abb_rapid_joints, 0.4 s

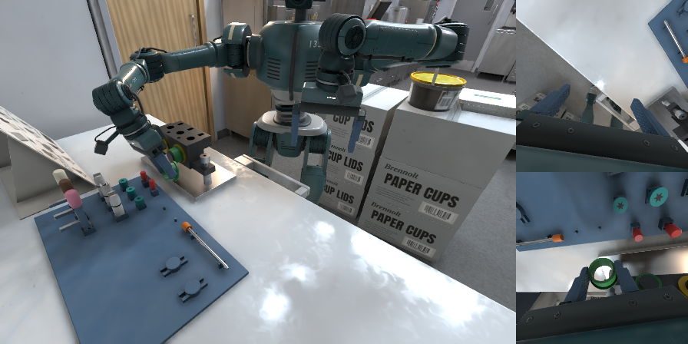R joints 85 45 -85 67 -73 91 54, 538 -269 115, -14 33 -93, -54 -82 -21, 45. L joints 108 25 -95 80 -75 95 -125, 515 110 234, 0 0 -100, 0 -100 0, 110. Torso joints 410. Base. Camera 1039 77 498, -81 -17 -56, -21 98 2
T_ROB_R: MoveAbsJ [85.3,44.9,-84.8,67.4,-72.6,90.8,54.2], vmax, fine, tool0;
T_ROB_R: g_MoveTo 44.9;
T_ROB_L: MoveAbsJ [107.5,25.1,-95.1,79.7,-74.9,95.2,-125.3], vmax, fine, tool0;
T_ROB_L: g_MoveTo 110.0;
Set_torso [409.6];
Set_base [0.0,0.0,0.0];

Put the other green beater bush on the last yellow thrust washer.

T_ROB_R: MoveAbsJ [85.4,45.1,-84.8,67.6,-72.6,90.7,54.2], vmax, fine, tool0;
T_ROB_R: g_MoveTo 34.9;
T_ROB_L: MoveAbsJ [107.6,25.0,-95.1,79.8,-74.8,95.2,-125.2], vmax, fine, tool0;
Set_base [-12.8,-21.2,0.0];
